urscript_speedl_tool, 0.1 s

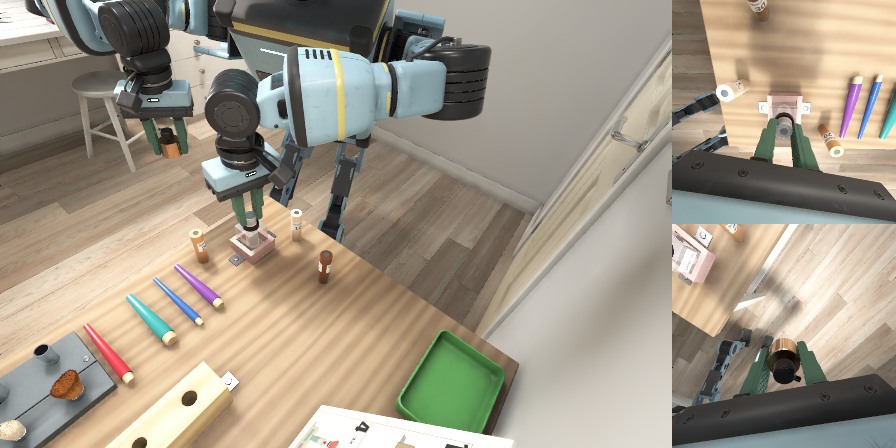R -282 388 561, 0 100 1, -97 0 -24, 37. L -113 428 431, 1 100 1, -78 1 -63, 20. Base. Camera 520, 7 71 70, 100 -10 0

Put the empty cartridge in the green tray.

speedl(in_tool([0.000, 0.000, 0.000, 0.00, 0.00, 0.00]), a=5) # right
rq_move(190) # right
speedl(in_tool([0.000, -0.001, -0.128, 0.00, 0.00, 0.00]), a=5) # left
rq_move(227) # left
set_base([0.000, 0.000, 0.00])
